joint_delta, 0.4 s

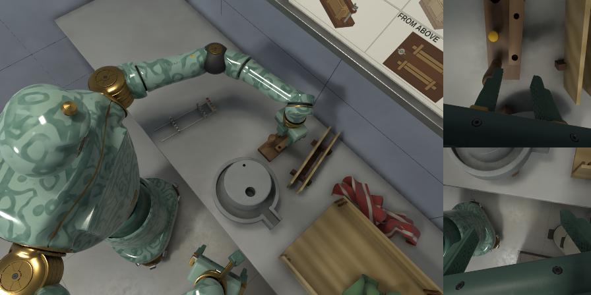R joints 95 48 -68 113 -115 100 -39, 496 -136 237, 12 40 -91, 96 -29 -1, 110. L joints 102 39 -92 65 -121 102 36, 637 311 130, 4 -2 -100, 66 -75 4, 38. Torso joints 238. Base. Camera 480 -137 982, -6 39 -92, 98 20 2

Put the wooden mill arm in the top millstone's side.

L484456492399500515532500 B500500500
